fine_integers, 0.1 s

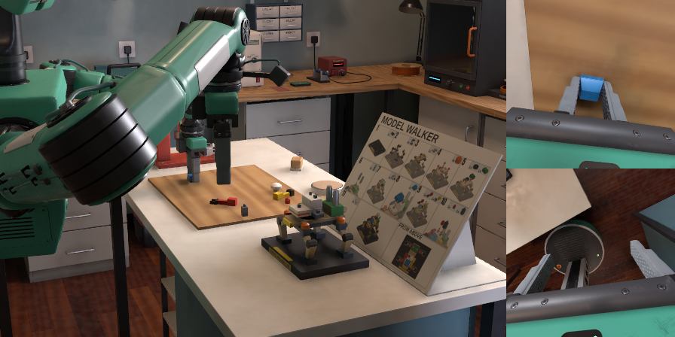R 398 -297 1111, 0 0 -100, -14 -99 0, 110. L 465 593 822, -1 0 -100, 18 -98 0, 31. Base. Camera 215 -1369 1425, 20 94 -28, 98 -21 -1
39759,-29724,111085,-31312,2224,-1,11000,46514,59331,82241,-31273,-2903,115,3113,0,0,0

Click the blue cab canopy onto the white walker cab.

39742,-29712,111094,-31299,2223,-3,11000,46478,59312,82420,-31273,-2911,85,4,3,-2,-5
